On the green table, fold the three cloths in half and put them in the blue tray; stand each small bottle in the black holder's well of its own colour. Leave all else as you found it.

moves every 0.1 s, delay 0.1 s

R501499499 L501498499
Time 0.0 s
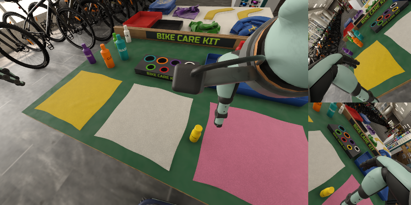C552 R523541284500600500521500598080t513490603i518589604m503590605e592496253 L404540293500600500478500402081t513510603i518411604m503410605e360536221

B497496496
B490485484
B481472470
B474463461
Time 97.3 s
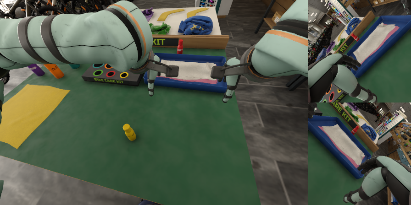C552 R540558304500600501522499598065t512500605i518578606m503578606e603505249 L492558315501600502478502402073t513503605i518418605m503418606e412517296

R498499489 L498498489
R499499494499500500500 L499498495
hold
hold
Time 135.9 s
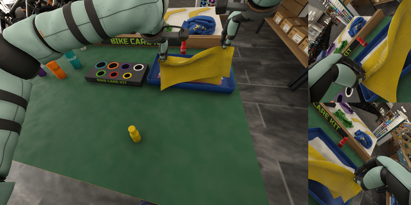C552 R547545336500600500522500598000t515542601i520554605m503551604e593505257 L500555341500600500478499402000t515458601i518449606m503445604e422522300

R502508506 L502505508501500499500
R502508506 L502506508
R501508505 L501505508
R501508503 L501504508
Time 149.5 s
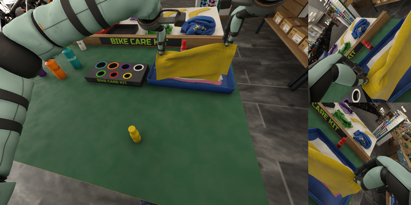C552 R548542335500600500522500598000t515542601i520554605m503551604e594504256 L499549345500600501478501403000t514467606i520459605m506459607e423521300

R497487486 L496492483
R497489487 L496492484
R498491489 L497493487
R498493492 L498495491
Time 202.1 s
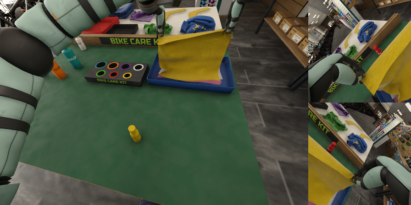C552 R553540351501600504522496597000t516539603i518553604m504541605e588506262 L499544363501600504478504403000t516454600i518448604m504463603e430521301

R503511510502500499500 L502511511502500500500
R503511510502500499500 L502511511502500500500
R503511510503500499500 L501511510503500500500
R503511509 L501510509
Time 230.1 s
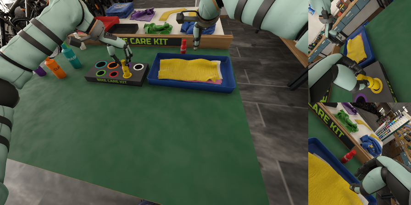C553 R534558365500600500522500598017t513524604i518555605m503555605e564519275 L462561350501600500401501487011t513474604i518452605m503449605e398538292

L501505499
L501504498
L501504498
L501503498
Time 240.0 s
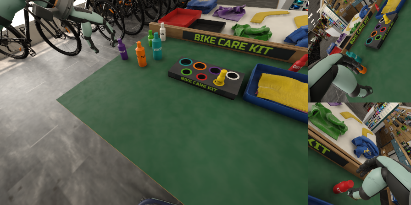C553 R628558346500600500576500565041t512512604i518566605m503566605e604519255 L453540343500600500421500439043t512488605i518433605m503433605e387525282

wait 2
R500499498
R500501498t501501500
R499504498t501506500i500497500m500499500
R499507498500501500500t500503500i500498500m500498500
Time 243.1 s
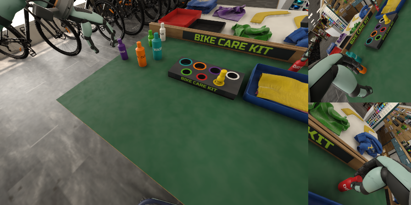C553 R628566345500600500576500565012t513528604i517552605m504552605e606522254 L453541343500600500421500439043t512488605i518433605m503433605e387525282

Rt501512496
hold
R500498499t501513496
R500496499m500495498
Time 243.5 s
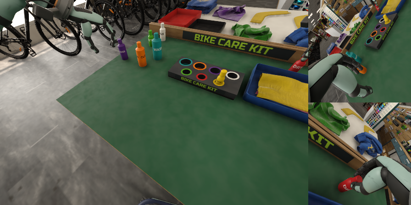C553 R628566345500600500576500565011t513527604i518551605m504552605e606522254 L453540343500600500421500439043t512488605i518433605m503433605e387525282

R499493498i499491497
R499488498t501514496
R500483498
R500478498
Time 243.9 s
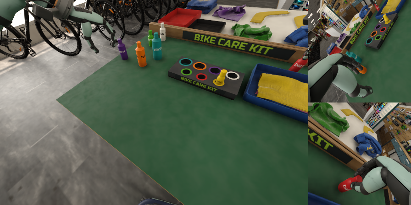C553 R628564345500600500576500564011t513528604i518551605m504552605e605521254 L453540343500600500421500439043t512488605i518433605m503433605e387525282

R499475498t502515495i499490497
R496475499
R491477499500499500500
R478484500500497500500i499489496
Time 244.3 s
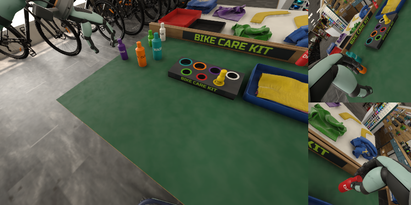C553 R627554346500600500576500565011t513528604i518551605m504552605e603517255 L453540343500600500421500439043t512488605i518433605m503433605e387525282

R465491501500495500500
R460496502500494500500
R459498502500493500500
R459498501500493500500
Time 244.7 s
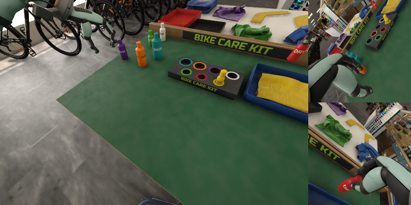C552 R614550347500600500572500569011t513528604i517551605m503552605e602514255 L453541343500600500421500439043t512488605i518433605m503433605e387525282

R459499501500494500500
R459499502500494501500
R459498502500494501500
R459498501500494501500
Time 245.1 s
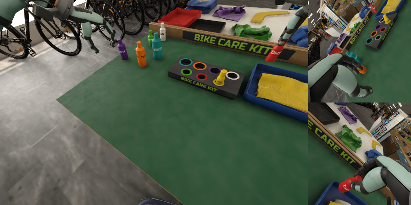C553 R596550348501600500565499576011t513528604i517551605m503552605e599512256 L453540343500600500421500439043t512488605i518433605m503433605e387525282

R460499501500494500500
R459499502500494500500
R459498502500494501500
R460498501500494501500
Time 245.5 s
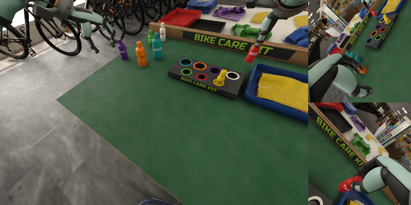C553 R578550349501600500558499582011t513528604i517551605m503552605e594510260 L453541343500600500421500439043t512488605i518433605m503433605e387525282

R461499501500494500500
R460499501500494500500
R460498500500493501500
R463499495500494501500
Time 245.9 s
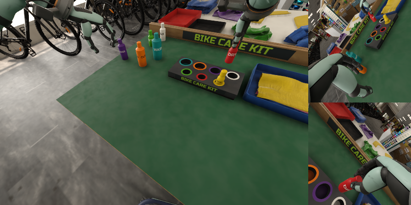C553 R560551351500600500550500587011t513528604i517551605m503552605e586509264 L453541343500600500421500439043t512488605i518433605m503433605e387525282

R466499490500495500500
R471499485500495500500
R476500482500495500500
R480502480500496500500
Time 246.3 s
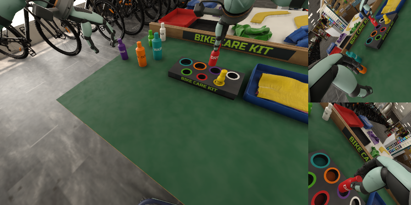C553 R545551347500600500542500591011t513528604i517551605m503552605e582508266 L453541343500600500421500439043t512488605i518433605m503433605e387525281

R483504481500497501500
R490507488
R497509495
R500507498
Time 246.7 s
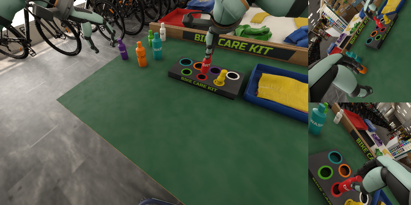C552 R538553341500600500538500592011t513528604i517551605m503552605e583507265 L453541343500600500421500439043t512488605i518433605m503433605e387525282

R501504498
hold
hold
hold
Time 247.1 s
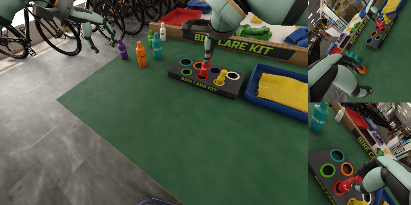C553 R537556340500600500538500592011t513528604i517551605m503552605e583508265 L453541343500600500421500439043t512488605i518433605m503433605e387525282

R500500499502500501500
R500501498503500501500
R501501498
R501501499
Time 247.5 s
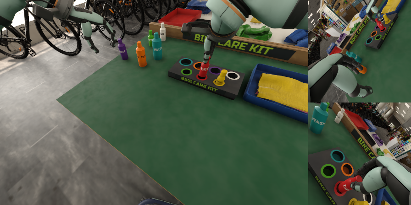C553 R537557340499600502538498592011t513528604i517551605m503552605e584509265 L453541343500600500421500439043t512488605i518433605m503433605e387525282

R501502499
R501502498
R501503498
R501504499
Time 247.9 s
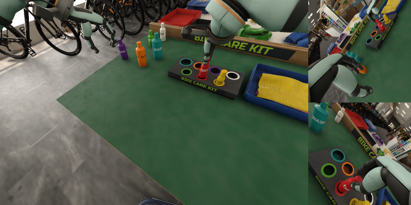C553 R537558340499600502538498592011t513528604i517551605m503552605e584509265 L453541343500600500421500439043t512488605i518433605m503433605e387525282

R501504499
R501504498501500500500
R500505498
R501505499
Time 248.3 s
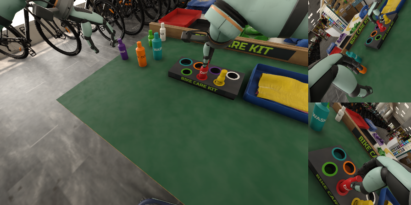C553 R537561340499600503538498592011t513528604i517551605m503552605e585510266 L453541343500600500421500439043t512488605i518433605m503433605e387525282

R501504499t501515495i500489496e501509503
R501503499
R501502499
R500501498
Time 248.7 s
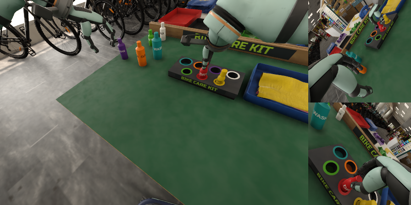C553 R537563340499600503538498592011t513528604i518551605m503552605e585512266 L453540343500600500421500439043t512488605i518433605m503433605e387525281

R500501498
hold
hold
hold
Rt500508497i499495498m500498499
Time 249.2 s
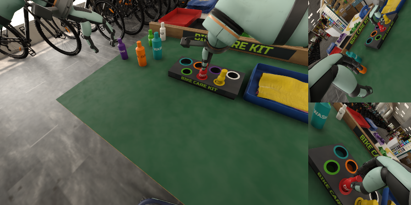C553 R537564340499600503538498592011t513528604i519551605m503552605e585513266 L453540343500600500421500439043t512488605i518433605m503433605e387525281

Rt501500500i500499500m500499500
Rt500499500i500501500m500501500
Rt500499500i500502500m500502500
Rt500499500i500502500m500503500
Rt500498500i500503500m500503500
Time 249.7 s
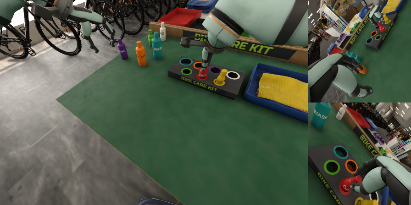C553 R537564340499600503538498592015t513525605i518553605m503554605e585513266 L453540343500600500421500439043t512488605i518433605m503433605e387525282

Rt500492500i500508500m500508500
Rt500491500i500508500
Ri499506500
Rt500497500
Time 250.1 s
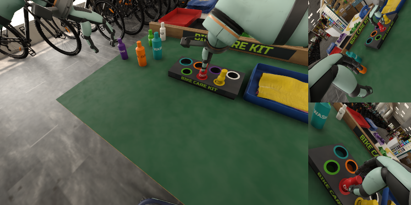C553 R537564340499600503538498592030t513518605i518561606m503561605e585513266 L453540343500600500421500439043t512488605i518433605m503433605e387525282

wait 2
R501497499
R501495499
R501491498t500499500i500501500m500501500
R501486498
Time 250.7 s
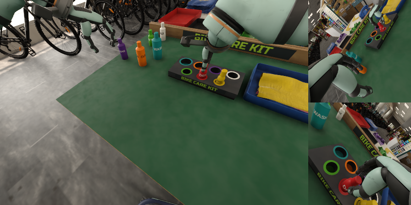C553 R537563340499600503538498592033t513516605i518562606m503562605e585512266 L453540343500600500421500439043t512488605i518433605m503433605e387525282

R501482499i500501500m500501500
R500478499
R503476496t500499500i500501500m500501500
R507476493
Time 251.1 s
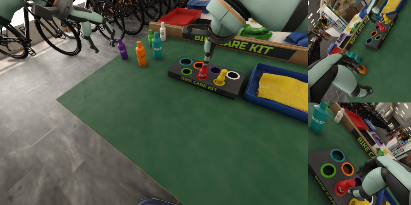C553 R537556340499600503538498592035t513516605i518563606m503563605e584509265 L453540343500600500421500439043t512488605i518433605m503433605e387525282

R515481486500499500500
R524487478499499500500
R530492473499499500500
R532494471499499500500
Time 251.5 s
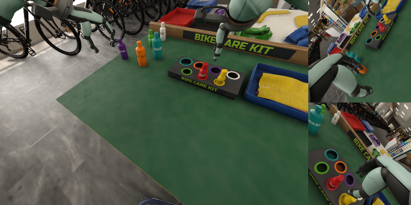C553 R544549334499600503538498593036t513515605i518564606m503564605e591505259 L453540343500600500421500439043t512488605i518433605m503433605e387525281

R532495471499499500500
R532495471499499500500
R532494471499499500500
R532494471498499500500
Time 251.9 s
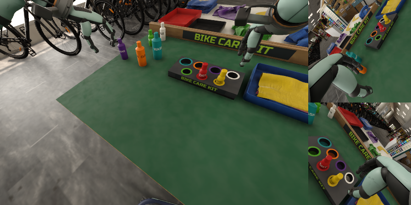C553 R557547322499600502536498593036t513515605i518564606m503564605e604504247 L453540343500600500421500439043t512488605i518433605m503433605e387525282

R532495471498499499500
R532495472499499499500
R529495474499499500500
R525496477
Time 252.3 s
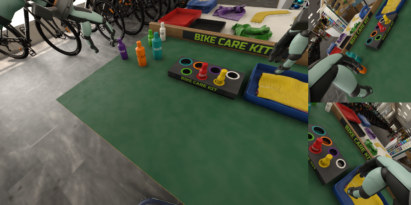C553 R571545310499600501534499594036t513515605i518564606m503564605e614506232 L453540343500600500421500439043t512488605i518433605m503433605e387525282

R519496482
R512497488
R506498494499499499500
hold
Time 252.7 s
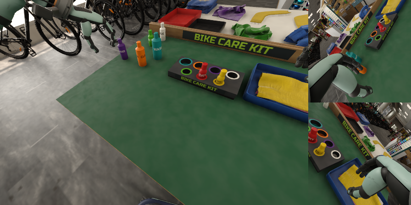C553 R579544303499600500534500594036t513515605i518564606m503564605e619508222 L453540343500600500421500439043t512488605i518433605m503433605e387525282

hold
hold
hold
hold
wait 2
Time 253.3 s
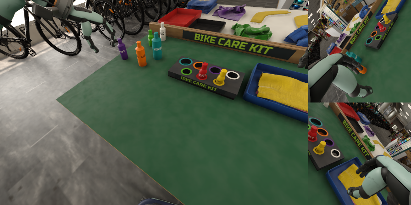C553 R580544302500600500533500594036t513515605i518564606m503564605e619508221 L453540343500600500421500439043t512488605i518433605m503433605e387525282

B500502498
B500508490
B500516479
B500525469
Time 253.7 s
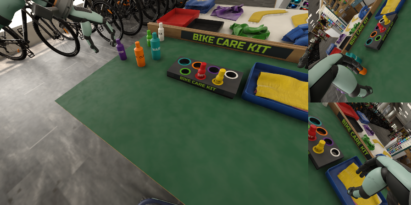C552 R580544302500600500533500594036t513515605i518564606m503564605e619508222 L453540343500600500421500439043t512488605i518433605m503433605e386525281

B500533459
B501540449
B501546441
B502551435
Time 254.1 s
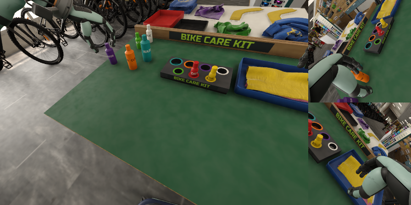C552 R580544302500600500533500594036t513515605i518564606m503564605e620508224 L453540343500600500421500439043t512488605i518433605m503433605e387525279

B502556429
B502559425
B503561422
B503562421
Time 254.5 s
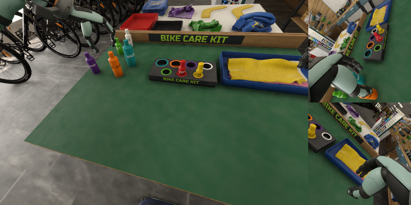C552 R580544303500600500533500594036t513515605i518564606m503564605e621508225 L453540343500600500421500439043t512488605i518433605m503433605e387525279

B503561422
B503559425
B502556429
B502552434
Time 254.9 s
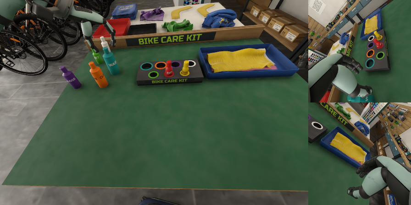C553 R580544303500600500533500594036t513515605i518564606m503564605e621508225 L453540344500600500421500439043t512488605i518433605m503433605e388525279

B501547440
B501541448
B501535456
B500527466
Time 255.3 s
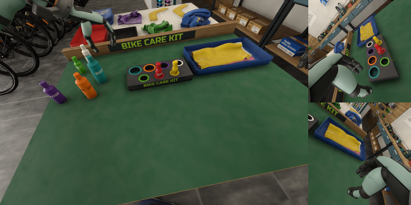C553 R580544302500600500533500594036t513515605i518564606m503564605e621508223 L453540343500600500421500439043t512488605i518433605m503433605e388525280

B500518477
B500509488
hold
hold
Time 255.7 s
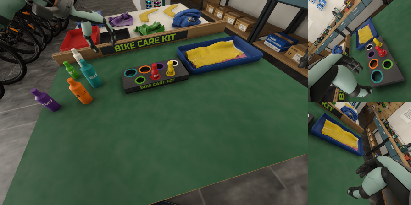C553 R580544302500600500533500594036t513515605i518564606m503564605e620508221 L453540343500600500421500439043t512488605i518433605m503433605e388525282

hold
hold
hold
L495499500500499500500
